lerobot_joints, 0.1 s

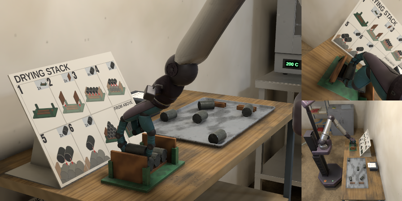R joints -57 45 -27 111 52 -5 -13, 496 253 79, 0 1 -100, 100 5 0, 50, tips 16 12 124, 24 77 125, 6 77 125, -10 43 56, -22 42 51. Torso joints 761. Base. Camera -154 1231 502, 51 -82 -25, -85 -53 -1
{"j1.pos": -57.4, "j2.pos": 45.4, "j3.pos": -27.0, "j4.pos": 110.7, "j5.pos": 52.0, "j6.pos": -4.5, "j7.pos": -12.7, "grip.pos": 52, "thumb_x.pos": 15.6, "thumb_y.pos": 11.9, "thumb_z.pos": 124.1, "index_x.pos": 23.5, "index_y.pos": 77.2, "index_z.pos": 125.0, "middle_x.pos": 6.4, "middle_y.pos": 76.9, "middle_z.pos": 125.0, "ring_x.pos": -10.2, "ring_y.pos": 42.7, "ring_z.pos": 56.1, "little_x.pos": -21.8, "little_y.pos": 41.5, "little_z.pos": 51.1, "t1.pos": 760.6, "forward.pos": 0.0, "left.pos": 0.0, "turn_left.pos": 0.0}

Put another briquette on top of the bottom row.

{"j1.pos": -56.0, "j2.pos": 45.9, "j3.pos": -25.0, "j4.pos": 110.7, "j5.pos": 51.4, "j6.pos": -6.0, "j7.pos": -12.4, "grip.pos": 37, "thumb_x.pos": 16.7, "thumb_y.pos": 28.0, "thumb_z.pos": 122.0, "index_x.pos": 22.9, "index_y.pos": 69.8, "index_z.pos": 124.0, "middle_x.pos": 6.8, "middle_y.pos": 69.1, "middle_z.pos": 123.1, "ring_x.pos": -10.5, "ring_y.pos": 42.3, "ring_z.pos": 55.7, "little_x.pos": -21.3, "little_y.pos": 41.0, "little_z.pos": 51.9, "t1.pos": 760.6, "forward.pos": 0.0, "left.pos": 0.1, "turn_left.pos": 0.0}
